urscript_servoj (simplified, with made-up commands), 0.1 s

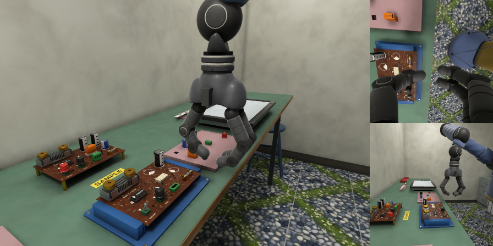R joints 123 6 -105 122 -64 21 14, 515 136 102, 1 -1 -100, -98 -21 -1, 23, tips 0 -24 163, 15 22 165, -15 22 165. Torso joints 523. Camera 279 472 311, 65 -69 -31, -73 -69 -1
servoj([2.1384, 0.1125, -1.8339, 2.1287, -1.1186, 0.3684, 0.2452])
rq_move(216)
set_thumb([0.000, -0.024, 0.163])
set_index([0.015, 0.022, 0.165])
set_middle([-0.015, 0.022, 0.165])
set_torso([0.523])

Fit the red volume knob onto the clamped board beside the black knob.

rq_move(45)
set_thumb([0.000, -0.084, 0.179])
set_index([0.015, 0.082, 0.180])
set_middle([-0.015, 0.082, 0.180])
